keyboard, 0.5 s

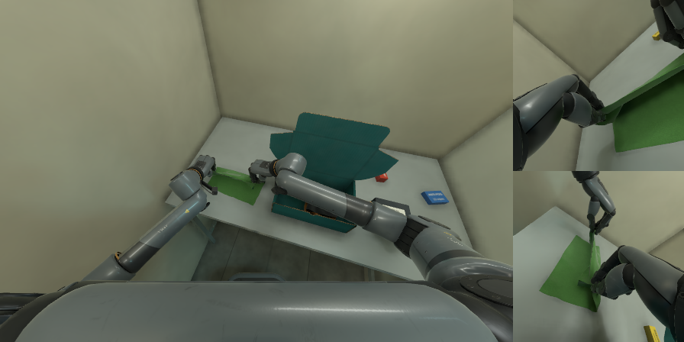R -3 615 394, -13 99 9, -83 -16 54, 0, tips 16 38 124, 24 52 125, 6 50 125, -14 43 56. L -194 602 434, -4 94 35, -20 33 -92, 0, tips 16 -39 124, 24 -51 125, 6 -49 125, -13 -48 121. Base. Head 0 54. Camera 679, 0 81 58, 100 0 0

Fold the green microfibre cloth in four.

R> f13 s16 k1 q7 l1 L> f20 s20 i3 e2 l3
